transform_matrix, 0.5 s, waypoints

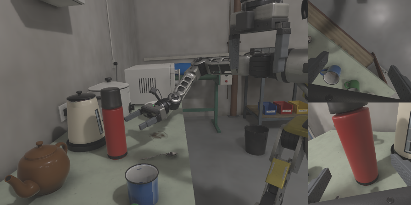R 526 -487 115, 97 -9 -22, -9 -100 0, 110. L 458 -64 338, 0 0 -100, 29 96 0, 110. Camera 931 154 384, -60 -76 -25, -77 63 -6
right matrix: 0.222 -0.090 0.971 0.526 -0.018 -0.996 -0.088 -0.487 0.975 0.002 -0.223 0.115; gripper: 0.110
left matrix: -0.958 0.287 -0.004 0.458 0.287 0.958 -0.001 -0.064 0.004 -0.002 -1.000 0.338; gripper: 0.110

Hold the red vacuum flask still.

right matrix: 0.222 -0.090 0.971 0.629 -0.018 -0.996 -0.088 -0.497 0.975 0.002 -0.223 0.091
left matrix: -0.958 0.287 -0.004 0.459 0.287 0.958 -0.001 -0.064 0.004 -0.002 -1.000 0.339
